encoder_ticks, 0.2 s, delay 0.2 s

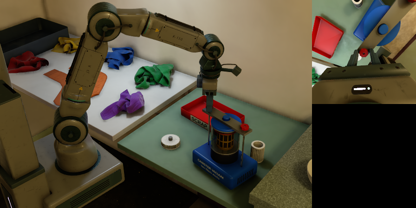R joints 32 18 -1 98 0 63 -161, 471 -270 1024, 0 0 -100, -78 -62 0, 35. Torso joints 470. Base. Camera -426 -1059 1792, 54 65 -54, 75 -66 -5
2407,2257,2037,3162,2049,2770,214,35,470,0,0,2048

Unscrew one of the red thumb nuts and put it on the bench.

2334,2258,1949,3165,2075,2766,727,35,470,0,0,2048
